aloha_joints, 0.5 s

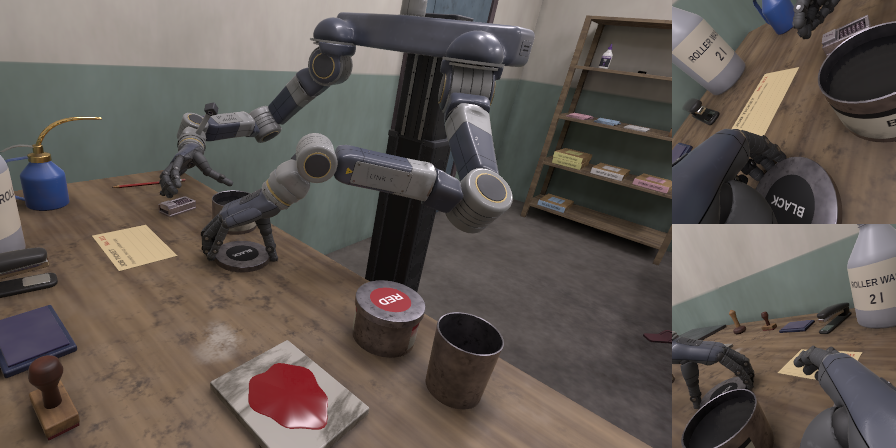R joints 67 47 -82 84 111 -49 -10, 518 -128 943, -10 85 -51, 96 22 18, 96, tips 15 -30 112, 21 124 112, 4 125 114, -13 125 110, -29 120 89. L joints 37 58 -75 81 62 -59 -8, 572 81 892, 3 -4 -100, -71 70 -5, 96, tips 15 15 122, 21 -98 125, 4 -98 126, -13 -93 121, -27 -91 109. Torso joints 581. Camera 966 651 1280, -69 -60 -41, -69 71 11
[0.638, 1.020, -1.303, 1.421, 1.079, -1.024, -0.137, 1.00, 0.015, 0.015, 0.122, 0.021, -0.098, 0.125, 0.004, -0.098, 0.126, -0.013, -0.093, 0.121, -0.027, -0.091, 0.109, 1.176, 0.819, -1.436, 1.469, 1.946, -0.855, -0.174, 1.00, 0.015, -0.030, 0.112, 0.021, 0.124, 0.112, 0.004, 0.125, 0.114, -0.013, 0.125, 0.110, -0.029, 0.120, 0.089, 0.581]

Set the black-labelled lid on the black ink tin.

[0.640, 1.024, -1.297, 1.431, 1.082, -1.035, -0.131, 0.87, 0.016, 0.009, 0.124, 0.021, -0.095, 0.126, 0.004, -0.098, 0.125, -0.013, -0.093, 0.121, -0.028, -0.094, 0.107, 1.178, 0.819, -1.437, 1.471, 1.945, -0.854, -0.172, 1.00, 0.015, -0.030, 0.112, 0.021, 0.125, 0.112, 0.004, 0.125, 0.114, -0.012, 0.125, 0.110, -0.029, 0.120, 0.089, 0.580]
